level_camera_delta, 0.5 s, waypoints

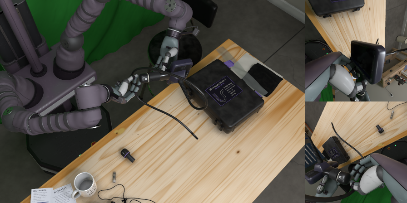R -58 1013 710, 56 9 82, 9 98 -16, 7, tips 15 33 140, 26 58 143, 6 52 140, -9 32 70, -22 32 63. L 36 1014 739, -48 4 -88, -14 -99 3, 24, tips 29 -23 138, 17 -66 142, 3 -59 140, -12 -49 134, -27 -57 121. Camera 1428, 0 86 52, 100 -1 0

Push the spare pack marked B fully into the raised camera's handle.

R481496494500515498511t500492500i498500497m500507500r500500500l500500500 L500499500500500499485t489459483i502536483m501515493r499499500
